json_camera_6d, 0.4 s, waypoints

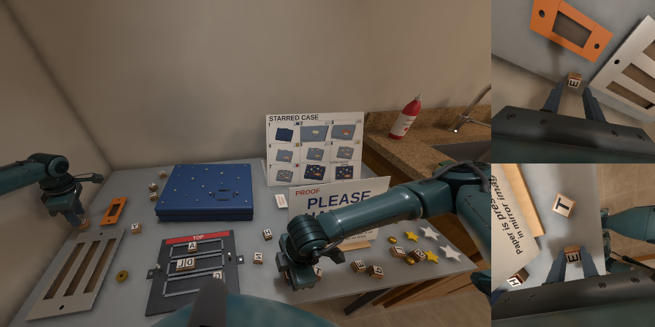R 119 302 469, 0 78 63, 15 62 -77, 27. L -556 175 572, -17 82 55, 42 57 -71, 38. Base. Camera 550, 0 -78 -62
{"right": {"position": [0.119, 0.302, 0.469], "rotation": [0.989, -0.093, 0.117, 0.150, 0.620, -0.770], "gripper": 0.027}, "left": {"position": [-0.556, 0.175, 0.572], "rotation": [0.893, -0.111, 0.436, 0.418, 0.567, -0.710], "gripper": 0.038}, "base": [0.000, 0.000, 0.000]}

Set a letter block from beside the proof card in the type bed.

{"right": {"position": [0.106, 0.273, 0.445], "rotation": [0.946, -0.201, 0.255, 0.325, 0.594, -0.736], "gripper": 0.000}, "left": {"position": [-0.556, 0.176, 0.571], "rotation": [0.893, -0.111, 0.436, 0.418, 0.567, -0.710], "gripper": 0.038}, "base": [0.000, 0.000, 0.000]}
